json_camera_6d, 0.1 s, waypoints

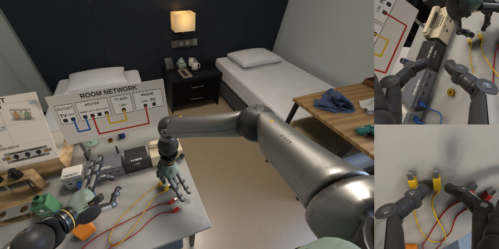R -87 263 780, -8 81 58, 79 41 -46, 22, tips 0 -21 145, 23 101 131, 0 19 146, -23 102 129. L -244 201 584, 36 -24 90, 49 87 4, 21, tips 0 20 145, 23 -100 132, 0 -19 147, -23 -100 132. Base. Camera 1541, 0 -74 -68
{"right": {"position": [-0.087, 0.263, 0.780], "rotation": [0.611, -0.424, 0.668, 0.788, 0.408, -0.461], "gripper": 0.022, "thumb": [0.000, -0.021, 0.145], "index": [0.023, 0.101, 0.131], "middle": [0.000, 0.019, 0.146], "ring": [-0.023, 0.102, 0.129]}, "left": {"position": [-0.244, 0.201, 0.584], "rotation": [0.791, -0.430, -0.434, 0.492, 0.870, 0.035], "gripper": 0.021, "thumb": [0.000, 0.020, 0.145], "index": [0.023, -0.100, 0.132], "middle": [0.000, -0.019, 0.147], "ring": [-0.023, -0.100, 0.132]}, "base": [0.000, 0.000, 0.000]}

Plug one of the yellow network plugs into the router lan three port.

{"right": {"position": [-0.087, 0.268, 0.785], "rotation": [0.624, -0.422, 0.658, 0.778, 0.421, -0.467], "gripper": 0.021, "thumb": [0.000, -0.020, 0.145], "index": [0.023, 0.103, 0.128], "middle": [0.000, 0.018, 0.146], "ring": [-0.023, 0.102, 0.129]}, "left": {"position": [-0.244, 0.201, 0.584], "rotation": [0.793, -0.427, -0.434, 0.490, 0.871, 0.039], "gripper": 0.021, "thumb": [0.000, 0.020, 0.145], "index": [0.023, -0.103, 0.128], "middle": [0.000, -0.018, 0.146], "ring": [-0.023, -0.103, 0.128]}, "base": [0.000, 0.000, 0.000]}
